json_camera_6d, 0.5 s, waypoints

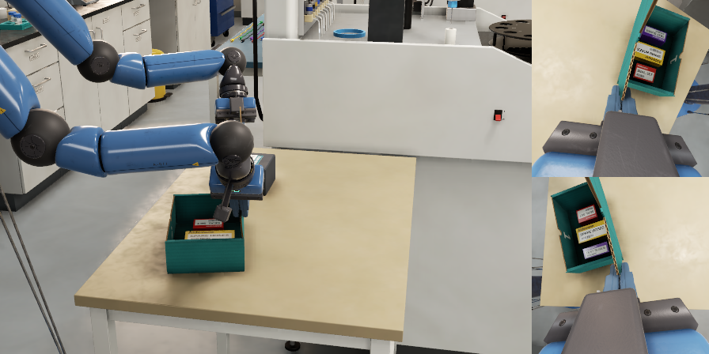R -49 60 1428, 4 53 85, 100 3 -7, 6. L -65 -66 1751, 9 96 -26, -99 5 -16, 6. Base. Camera 746, -1 -93 -37
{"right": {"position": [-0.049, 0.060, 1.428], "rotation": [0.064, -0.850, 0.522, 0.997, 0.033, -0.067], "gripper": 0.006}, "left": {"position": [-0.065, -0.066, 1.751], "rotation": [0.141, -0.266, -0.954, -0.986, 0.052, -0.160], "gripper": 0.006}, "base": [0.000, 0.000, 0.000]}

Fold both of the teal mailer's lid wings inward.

{"right": {"position": [-0.088, 0.053, 1.445], "rotation": [0.547, -0.771, 0.325, 0.733, 0.254, -0.631], "gripper": 0.000}, "left": {"position": [-0.102, -0.059, 1.732], "rotation": [0.606, -0.360, -0.710, -0.662, 0.268, -0.700], "gripper": 0.000}, "base": [0.000, 0.000, 0.000]}
